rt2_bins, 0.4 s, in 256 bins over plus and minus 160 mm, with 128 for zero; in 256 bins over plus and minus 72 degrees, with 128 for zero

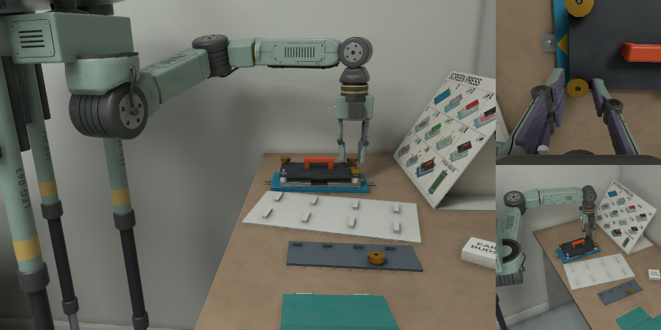R 645 360 63, 0 0 -100, -97 -24 0, 32. Base. Camera 762 -627 339, -36 89 -29, 93 36 -4

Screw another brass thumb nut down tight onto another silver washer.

0 128 128 128 128 128 153 187 128 128 128
